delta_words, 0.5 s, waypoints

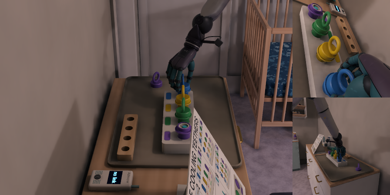R 111 746 1437, -3 100 1, -72 -2 -70, 46, tips 14 16 124, 22 77 126, 4 76 126, -12 68 122, -28 70 110. Base. Camera 839, -2 48 87, 100 4 0

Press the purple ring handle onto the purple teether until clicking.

R up 35 away 5 tipaway 0 open 20t501490500i499510500m500511499r500519500l500519500 B500500500
